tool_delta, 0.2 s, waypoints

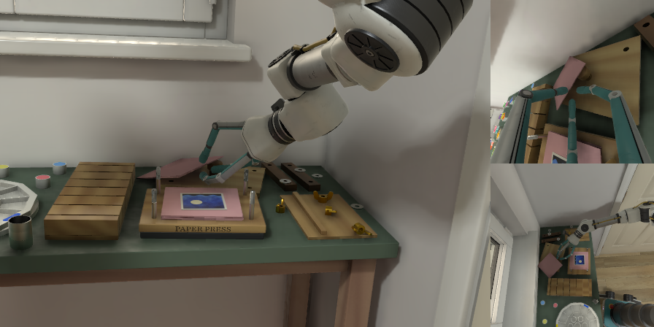R -54 332 1017, -61 55 56, 49 83 -27, 22, tips 0 -17 199, 15 8 200, -15 9 200. Base. Camera 380, 2 30 95, 100 -5 0

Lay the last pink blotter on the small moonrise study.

R499497513500500500501t500500501i500500500m500500500 B500500500
